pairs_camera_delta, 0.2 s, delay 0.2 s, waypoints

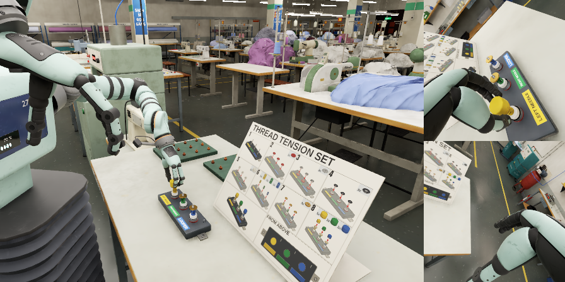R -153 -2 313, 1 93 37, 99 5 -14, 81, tips 13 -10 103, 18 89 104, 3 90 105. L -125 131 914, 1 93 36, -66 -26 70, 27, tips 12 -19 104, 20 -59 105, 5 -59 105. Base. Camera 1336, -1 -93 -37

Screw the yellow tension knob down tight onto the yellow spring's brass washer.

R: position x=+0 y=+0 z=-1 rotation rx=-0.1 ry=+0.0 rz=+0.1 | L: position x=+1 y=-2 z=-1 rotation rx=-0.4 ry=-24.0 rz=-10.1 grip=-1 thumb thumb_x=+0 thumb_y=-1 thumb_z=+0 index index_x=+0 index_y=+1 index_z=+0 middle middle_x=+0 middle_y=+0 middle_z=+0 | base forward=+0 left=+0 turn_left=+0.0
